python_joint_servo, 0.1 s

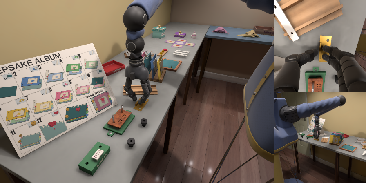R joints 104 27 -118 122 -66 3 1, 590 -77 32, -6 -1 -100, -100 -1 6, 12, tips 0 -18 176, 15 17 178, -15 17 178. Torso joints 660. Base. Camera 303 552 509, 36 -77 -54, -90 -43 1
arm.servo_j([1.809, 0.470, -2.055, 2.121, -1.150, 0.051, 0.020])
arm.gripper.move(0.012)
arm.move_thumb(0.000, -0.018, 0.176)
arm.move_index(0.015, 0.017, 0.178)
arm.move_middle(-0.015, 0.017, 0.178)
torso.move(0.660)
base.move(0.000, 0.000, 0.000)

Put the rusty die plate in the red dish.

arm.servo_j([1.848, 0.487, -2.027, 2.163, -1.165, 0.051, 0.049])
arm.gripper.move(0.039)
arm.move_thumb(0.000, -0.034, 0.176)
arm.move_index(0.015, 0.033, 0.178)
arm.move_middle(-0.015, 0.032, 0.178)
